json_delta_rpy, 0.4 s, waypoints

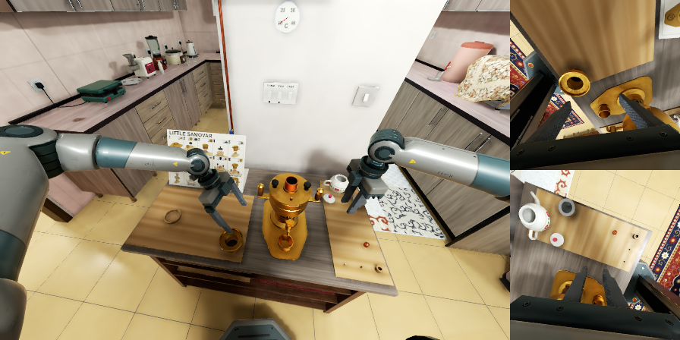R 493 -356 1006, 0 0 -100, -100 -1 0, 37. L 501 52 952, -18 -40 -90, 91 -41 1, 114. Camera 139 -4 1522, 73 -3 -68, -4 -100 0

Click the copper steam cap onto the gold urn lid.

{"right": {"position": {"x": -58.8, "y": -107.3, "z": -113.1}, "rotation": {"roll": 0.0, "pitch": 0.2, "yaw": 14.6}}, "left": {"position": {"x": -51.4, "y": 21.6, "z": -40.3}, "rotation": {"roll": 24.2, "pitch": -10.5, "yaw": -15.5}, "grip": 0.90}}
